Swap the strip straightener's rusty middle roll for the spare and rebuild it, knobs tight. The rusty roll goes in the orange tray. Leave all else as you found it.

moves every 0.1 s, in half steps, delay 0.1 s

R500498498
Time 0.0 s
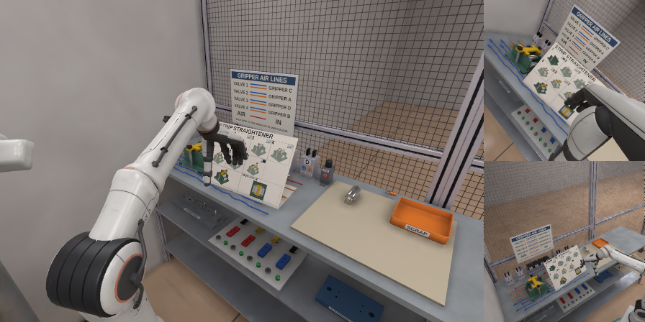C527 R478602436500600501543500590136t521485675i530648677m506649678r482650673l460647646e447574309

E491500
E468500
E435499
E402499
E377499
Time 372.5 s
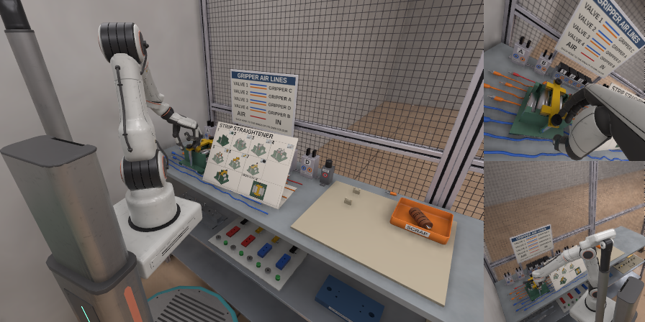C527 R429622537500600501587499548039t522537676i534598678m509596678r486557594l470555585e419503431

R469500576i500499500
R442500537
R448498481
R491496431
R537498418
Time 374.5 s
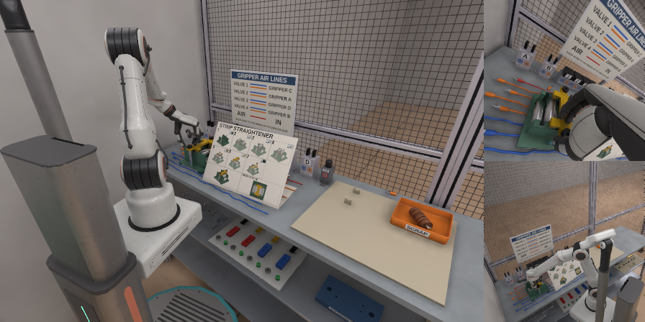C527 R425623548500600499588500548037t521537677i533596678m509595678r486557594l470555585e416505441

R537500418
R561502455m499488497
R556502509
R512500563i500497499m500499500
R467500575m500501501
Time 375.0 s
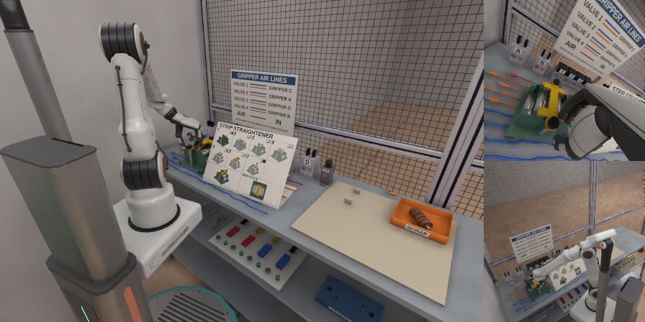C527 R432623539500600501587500549036t522537676i533596678m509594677r486557594l470555585e419503432

R440498535
R448498481i500501500m500501500
R491498434
R537500418
R561502455m499489497
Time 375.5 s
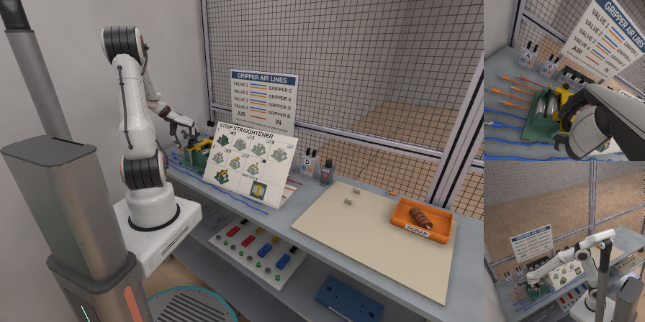C527 R423622543501600500587499549042t522537676i534595678m510605680r486557594l470555585e417504436

R554502507i498492499
R511500560i499496500m500499500
R470500572498498499500i500499500m500501500
R443498530500484500500
R439498484504468501500t504506499i502500500
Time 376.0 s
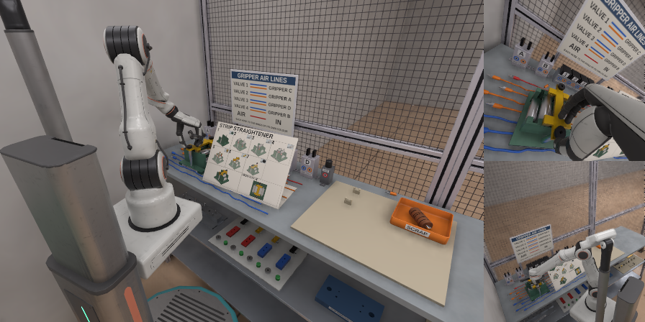C527 R429623545500600498588500548042t518532677i531595678m509595678r486557594l470555585e418505439

R478500455505458504500i505493499
R525500450502454504500i505480498m500499500
R553502485499458504500t499500500
R545502528500462503500i499488498
R492500554502462501500i499493498
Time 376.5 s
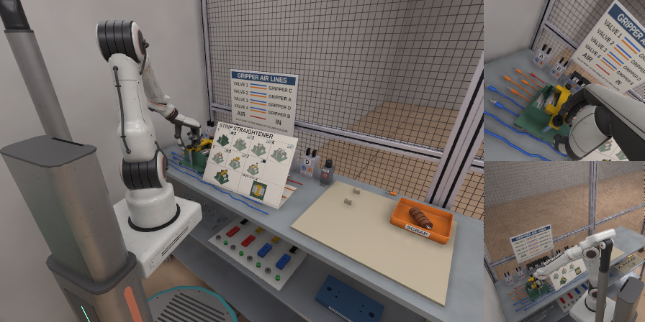C527 R430623539501600500568500574037t522538676i535597678m509596678r486557594l470555585e421502426

R442498545502462501500
R435498496502462501500t504503500i500501500
R461498453502464501500i500504501
R504496450503472503500i500505501
R536500468500480503500i500504501
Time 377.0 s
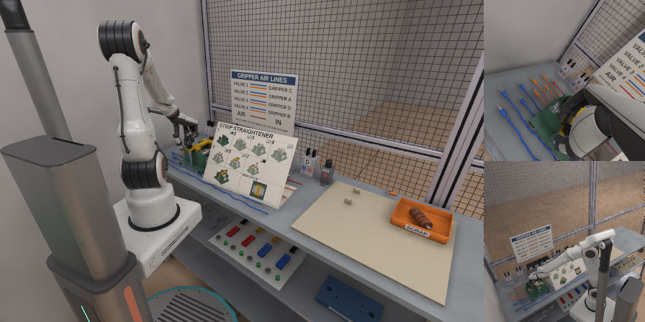C527 R421623542501600499538500592036t521537676i534591677m509598678r486557594l470555585e421501424

R551504475499484502500m499491498
R551502478499484502500m499489497
R541502499499484502500m500490497
R529502525500482500500i497491498m500497499
R517502541500480500500i497490498m500501501
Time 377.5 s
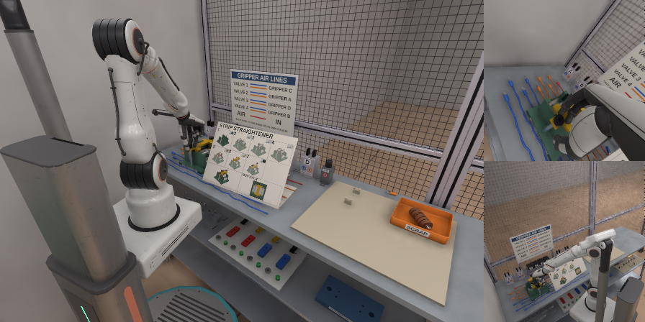C527 R431623539500600500520500598039t522537676i536603679m509594677r486557594l470555585e423501420

R510500538500484500500i498495499m500503501
R506498518i499498500
Ri500500501
Ri501502501
Ri501503501
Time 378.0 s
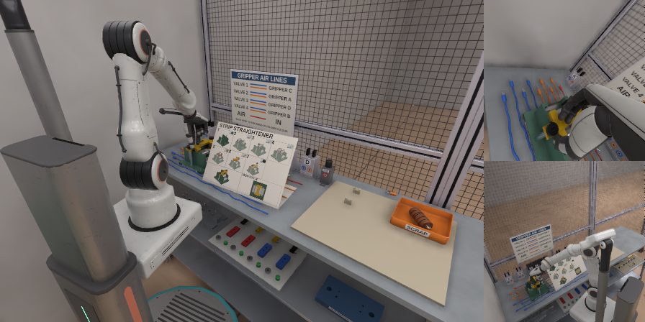C527 R433623546500600499509501600035t522537677i532592677m509595678r486557594l470555585e424502427

R477498499500492500500
R432498499500476500500i501503500
R430500495500470500500i501503500
R475502489500474500500
R516502485500480503500i500501500
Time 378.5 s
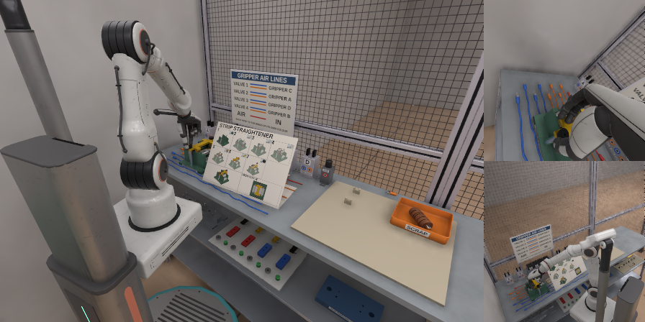C527 R423623545501600500495500600039t520535677i534595678m509595678r486557594l470555585e423502427

R529500482500482503500
R522500487500488503500i500499500m500501501
Ri500499500
hold
hold
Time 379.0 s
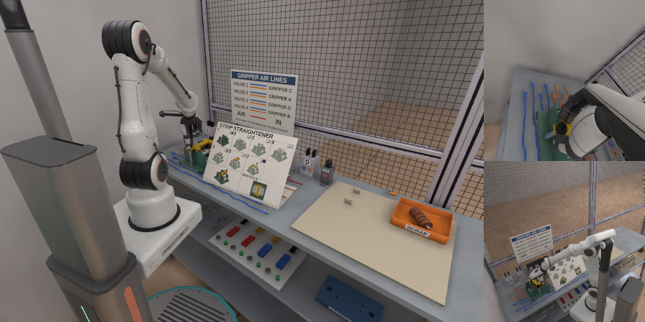C527 R427623543500600500481500598037t522537677i534596678m509595678r486557594l470555585e424502427

Rt499504500i500496500m500496500
hold
Rt500504500i500495500m500495500
Rt500504500i500495500m500496500
Rt500504500i500495500m500496500
Rt500499500i500495500m500496500
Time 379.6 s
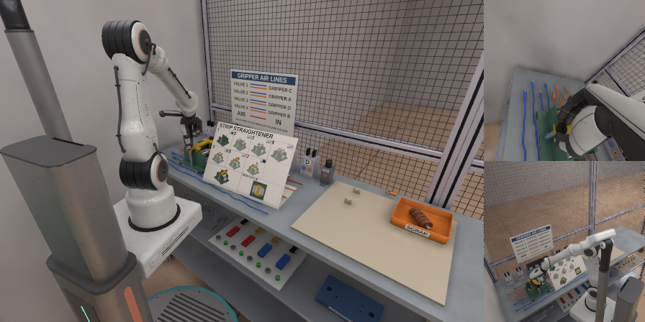C527 R427623543500600500482500598027t521542677i534590678m509590677r486557594l470555585e424502427

Ri500495500m500501501
Ri500495500m500501500
Ri500495500
Ri500495500
Rt501514497i498494498m500494499r500500499l500500499
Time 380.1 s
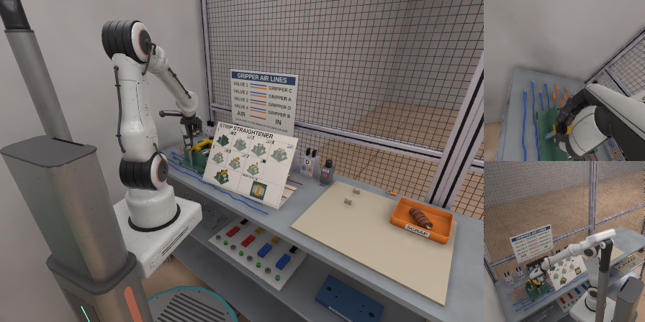C527 R427623543500600500482500598024t521541677i534583678m509589677r486557594l470555585e424502427

Rt503532490i497486494m499486495r500500496l500500497
Rt505546480i495478490m499478490l501500496
Rt506546480i496478490r500500496l501501496
Rt505541483i496479491m499481491r500500496l501501496
Rt504536486i496481493m499483493r500500496l501501496
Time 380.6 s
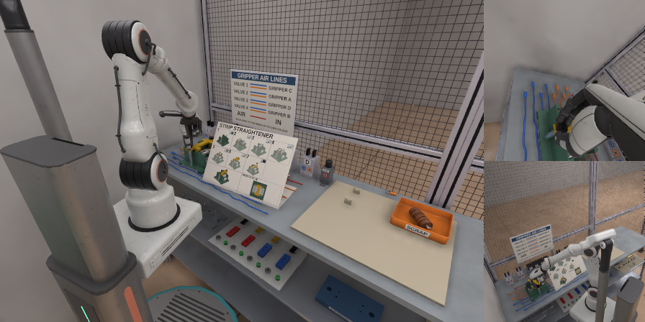C527 R427623543500600500482500598017t521545676i534581678m509587677r486557590l470556581e424502427

R500498500500498500500t505541483i494480492m499481492r500501496
Rt506545480i494478490m499479490r500501496l500501497
Rr499501496l500501497
R503500500500504500500r499501496l500501497
R503500500500514500500i494479491l500501497
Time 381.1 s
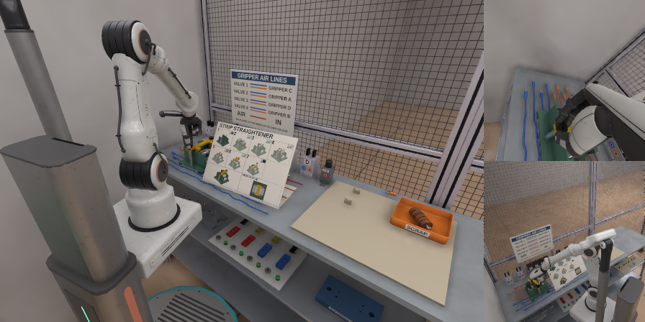C527 R427623543500600500481500598016t521546676i536579677m508586677r486558583l470557575e424502427

R502500501498520499500
R500500500500522500500r500502498l500501499
R502500501500522500500
R502500501500522500500
R502500501501522498500t509545480r499502499
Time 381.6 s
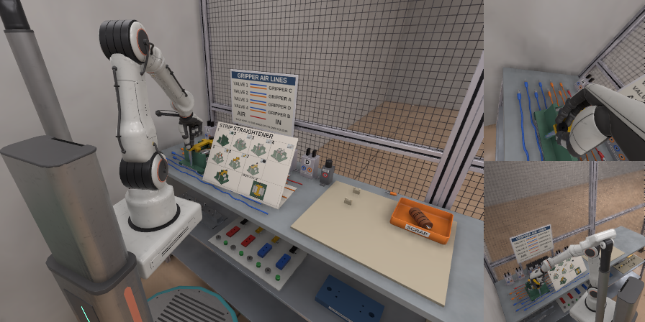C527 R427624543500600500498500600015t518546676i536579677m508586677r486560580l469559573e423502425

R502500501501524498500
R502500501500524500500
R502500501500524500500t511545480m499478490
R502500501498526499500
R503498503498526499500
